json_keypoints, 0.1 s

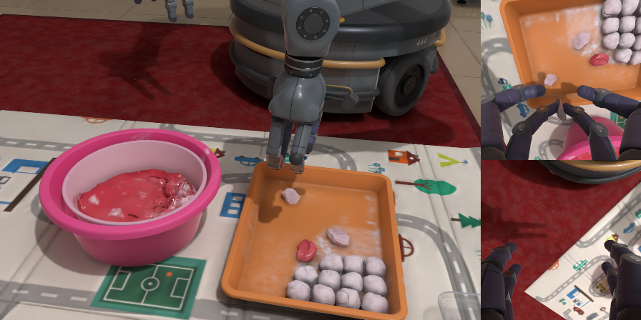R 477 -122 280, 0 0 -100, 0 100 0, 151, tips 22 -87 176, 22 87 176, -22 87 176, -22 -87 176. L 513 396 125, 1 -5 -100, 83 56 -2, 47, tips 22 34 156, 22 -33 155, -22 -11 176, -22 11 176. Camera 995 891 593, -49 -66 -56, -80 59 1
{"right": {"points": [476.8, -122.4, 400.0, 476.8, -208.1, 280.0, 476.6, -36.8, 280.1], "thumb": [22.1, -87.4, 176.0], "index": [22.1, 87.2, 176.1], "middle": [-22.1, 87.2, 176.1], "ring": [-22.1, -87.2, 176.1]}, "left": {"points": [511.4, 401.0, 245.3, 540.4, 414.4, 124.9, 484.9, 376.7, 126.0], "thumb": [22.1, 33.5, 156.1], "index": [22.1, -32.8, 155.5], "middle": [-22.1, -10.9, 176.1], "ring": [-22.1, 10.6, 175.7]}}

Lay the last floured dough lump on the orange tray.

{"right": {"points": [476.7, -122.4, 400.0, 476.8, -208.1, 280.0, 476.6, -36.8, 279.9]}, "left": {"points": [474.8, 427.9, 222.4, 501.0, 447.6, 102.1, 449.2, 404.7, 102.6], "index": [22.1, -32.6, 155.6], "middle": [-22.1, -7.3, 174.7], "ring": [-22.1, 7.8, 174.5]}}
